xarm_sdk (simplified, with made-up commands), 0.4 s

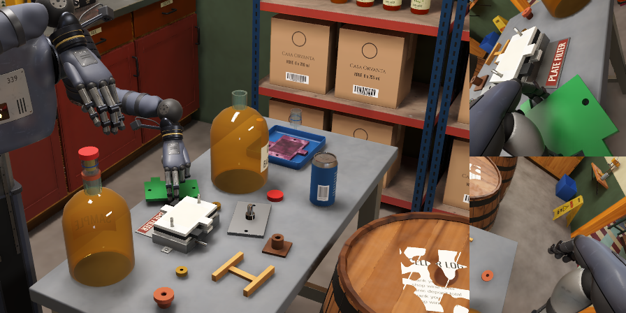R 494 34 459, 0 0 -100, 100 0 0, 96, tips 15 -12 123, 21 106 124, 4 106 125, -13 107 122, -28 104 102. L 219 398 24, 2 0 -100, -84 54 -2, 92, tips 15 7 124, 24 -99 125, 6 -100 125, -10 -41 61, -21 -40 56. Camera 1517 -562 987, -65 60 -47, 68 73 0
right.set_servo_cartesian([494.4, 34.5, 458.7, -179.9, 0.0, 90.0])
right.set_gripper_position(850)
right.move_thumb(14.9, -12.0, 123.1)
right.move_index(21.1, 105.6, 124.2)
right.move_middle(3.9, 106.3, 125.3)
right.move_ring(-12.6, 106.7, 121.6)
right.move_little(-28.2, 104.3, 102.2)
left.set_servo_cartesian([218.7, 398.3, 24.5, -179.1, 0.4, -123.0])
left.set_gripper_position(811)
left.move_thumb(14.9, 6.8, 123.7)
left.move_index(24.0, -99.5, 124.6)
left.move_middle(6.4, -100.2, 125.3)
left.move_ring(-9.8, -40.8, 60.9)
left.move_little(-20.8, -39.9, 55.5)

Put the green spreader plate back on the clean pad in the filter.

right.set_servo_cartesian([494.1, 33.9, 458.9, -180.0, 0.0, 90.0])
left.set_servo_cartesian([224.6, 398.3, 91.1, -179.0, 0.4, -115.4])
left.set_gripper_position(678)
left.move_thumb(15.7, -8.3, 125.6)
left.move_index(23.4, -90.1, 126.0)
left.move_middle(6.3, -94.9, 125.7)
left.move_ring(-9.8, -41.3, 57.7)
left.move_little(-20.8, -40.0, 52.7)
